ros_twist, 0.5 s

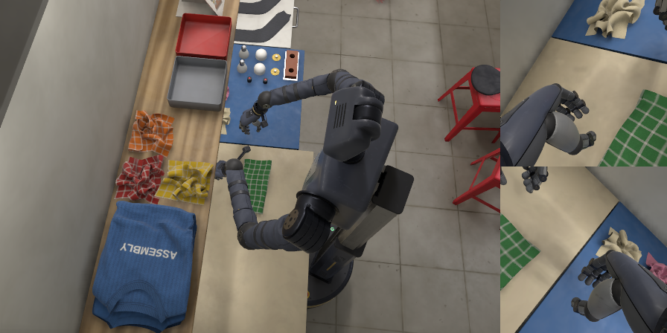R 463 -275 77, -25 -5 -97, 85 46 -25, 30, tips 15 24 124, 21 69 126, 4 70 125, -13 71 122, -27 72 110. L 461 -31 75, -25 -3 -97, -95 18 24, 31, tips 15 -24 124, 21 -70 125, 4 -70 125, -13 -70 121, -28 -72 109. Base. Camera 96 560 1784, 16 -36 -92, -90 -44 1

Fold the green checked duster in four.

right_twist: {linear: {x: 0.000, y: 0.002, z: 0.000}, angular: {x: 0.00, y: 0.00, z: 0.00}}
right_gripper: {position: 0.030}
right_thumb: {thumb_x: 0.000, thumb_y: 0.000, thumb_z: 0.000}
right_index: {index_x: 0.000, index_y: 0.000, index_z: 0.000}
right_middle: {middle_x: 0.000, middle_y: 0.000, middle_z: 0.000}
right_ring: {ring_x: 0.000, ring_y: 0.000, ring_z: 0.000}
right_little: {little_x: 0.000, little_y: 0.000, little_z: 0.000}
left_twist: {linear: {x: 0.000, y: 0.002, z: 0.000}, angular: {x: 0.00, y: 0.00, z: 0.00}}
left_gripper: {position: 0.031}
left_thumb: {thumb_x: 0.000, thumb_y: 0.000, thumb_z: 0.000}
left_index: {index_x: 0.000, index_y: 0.000, index_z: 0.000}
left_middle: {middle_x: 0.000, middle_y: 0.000, middle_z: 0.000}
left_ring: {ring_x: 0.000, ring_y: 0.000, ring_z: 0.000}
left_little: {little_x: 0.000, little_y: 0.000, little_z: 0.000}
cmd_vel: {linear: {x: 0.000, y: 0.000}, angular: {z: -0.001}}
